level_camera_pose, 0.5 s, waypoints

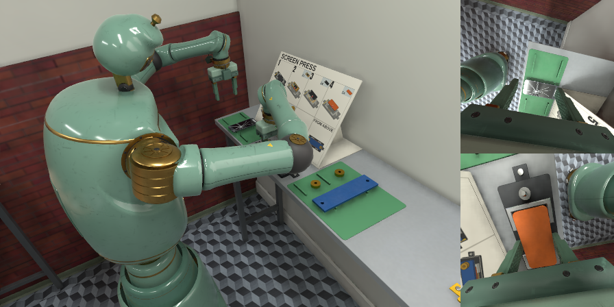R 76 607 876, -1 100 1, -89 -1 -45, 57. L -84 509 1171, 0 100 0, 90 0 43, 71. Base. Camera 646, -7 57 82, 99 13 0
R519652469499600501411499455057 L479627543500600500590500543071 B500500500

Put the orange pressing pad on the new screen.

R519653469499600501411500455047
